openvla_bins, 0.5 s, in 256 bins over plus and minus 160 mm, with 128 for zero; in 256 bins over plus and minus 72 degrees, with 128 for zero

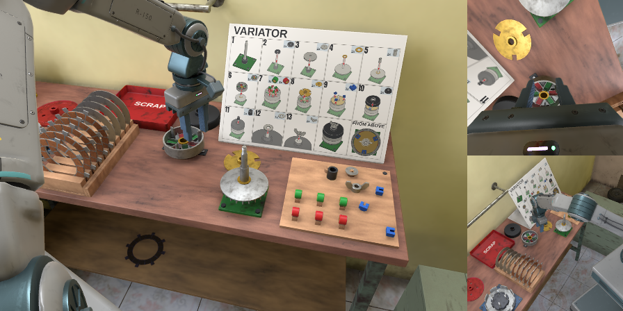R -88 -58 827, 2 77 64, -69 48 -54, 39. Camera 578, -2 -77 -64

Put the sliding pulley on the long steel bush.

98 122 168 128 128 128 90
